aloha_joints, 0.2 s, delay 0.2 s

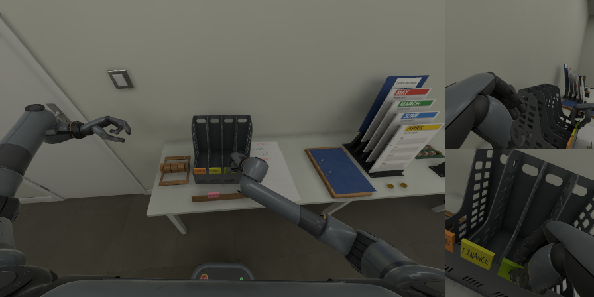R joints 18 34 -51 109 5 -55 70, 539 -30 145, 7 32 -95, 100 4 9, 0, tips 16 38 123, 24 55 124, 6 55 125, -14 42 57. L joints 32 66 -16 53 142 -87 -40, 569 406 331, -16 -80 -57, -81 44 -39, 22, tips 16 -27 123, 25 -66 124, 6 -66 125, -13 -40 66. Torso joints 749. Base. Head 1 48. Camera 129 1 742, 67 1 -74, 1 -100 0
[0.564, 1.144, -0.274, 0.925, 2.483, -1.514, -0.694, 0.23, 0.016, -0.027, 0.123, 0.025, -0.066, 0.124, 0.006, -0.066, 0.125, -0.013, -0.040, 0.066, 0.311, 0.602, -0.893, 1.906, 0.092, -0.967, 1.225, 0.01, 0.016, 0.038, 0.123, 0.024, 0.055, 0.124, 0.006, 0.055, 0.125, -0.014, 0.042, 0.057, 0.749, 0.000, 0.000, 0.000, 0.010, 0.836]

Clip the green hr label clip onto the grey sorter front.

[0.565, 1.143, -0.274, 0.924, 2.482, -1.514, -0.694, 0.23, 0.016, -0.027, 0.123, 0.025, -0.066, 0.124, 0.006, -0.066, 0.125, -0.013, -0.040, 0.067, 0.299, 0.606, -0.887, 1.902, 0.098, -0.936, 1.224, 0.00, 0.021, 0.066, 0.109, 0.023, 0.040, 0.117, 0.006, 0.039, 0.116, -0.013, 0.041, 0.057, 0.749, 0.000, 0.000, 0.000, 0.010, 0.836]
